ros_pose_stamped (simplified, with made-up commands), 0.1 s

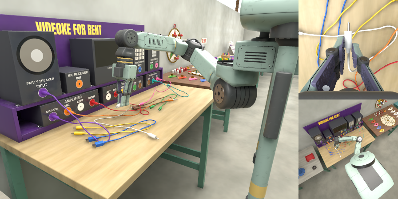R 622 123 113, 0 16 -99, 100 -1 0, 12. Base. Camera 130 733 369, 49 -82 -31, -86 -52 1
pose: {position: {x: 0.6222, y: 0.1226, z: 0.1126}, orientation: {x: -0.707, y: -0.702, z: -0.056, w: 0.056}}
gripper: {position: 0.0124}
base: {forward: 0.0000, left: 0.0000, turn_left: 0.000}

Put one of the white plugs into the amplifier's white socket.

pose: {position: {x: 0.6504, y: 0.1275, z: 0.1136}, orientation: {x: -0.827, y: -0.557, z: -0.066, w: 0.043}}
gripper: {position: 0.0000}
base: {forward: 0.0001, left: 0.0000, turn_left: 0.000}
